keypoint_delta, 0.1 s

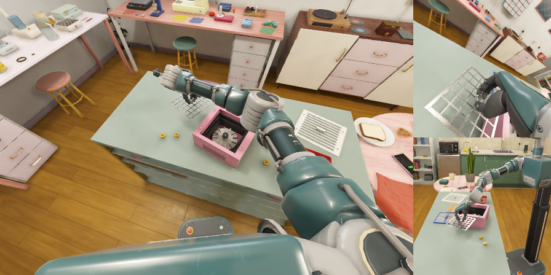R -78 528 547, -1 100 0, 54 0 84, 11, tips 16 32 124, 23 59 125, 6 57 125, -10 42 57, -22 41 52. Base. Head -5 58. Camera 666, 0 85 53, 100 0 0

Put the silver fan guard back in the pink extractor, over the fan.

R507478493506499510493499491t501508497i499496499m500496498r499501499l500500500 B500500500 E501499
